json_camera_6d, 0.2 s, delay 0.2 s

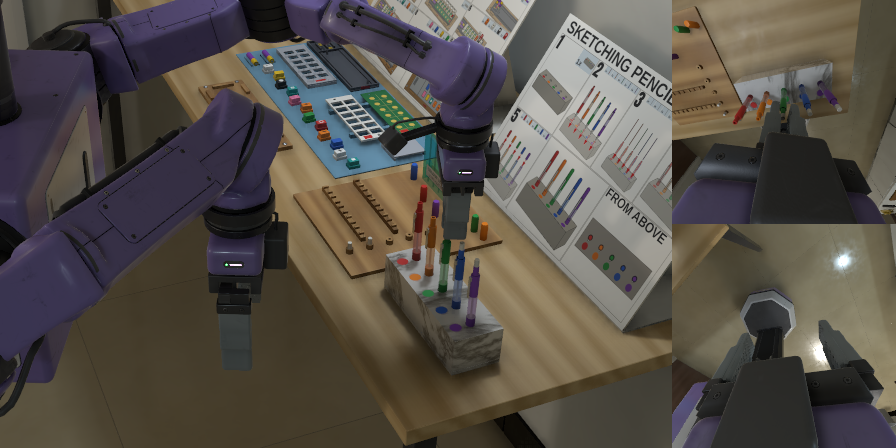R -93 99 1112, -2 83 56, -2 56 -83, 94. L 150 1 1418, -2 82 57, 1 57 -82, 14. Base. Camera 953, 2 -83 -56
{"right": {"position": [-0.093, 0.099, 1.112], "rotation": [1.000, 0.028, -0.009, -0.023, 0.561, -0.827], "gripper": 0.094}, "left": {"position": [0.150, 0.001, 1.418], "rotation": [1.000, 0.009, 0.016, 0.008, 0.567, -0.824], "gripper": 0.014}, "base": [0.000, 0.000, 0.000]}

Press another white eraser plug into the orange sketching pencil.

{"right": {"position": [-0.093, 0.098, 1.113], "rotation": [1.000, 0.028, -0.009, -0.023, 0.561, -0.827], "gripper": 0.094}, "left": {"position": [0.144, -0.039, 1.432], "rotation": [1.000, 0.010, 0.017, 0.008, 0.578, -0.816], "gripper": 0.014}, "base": [0.000, 0.000, 0.000]}
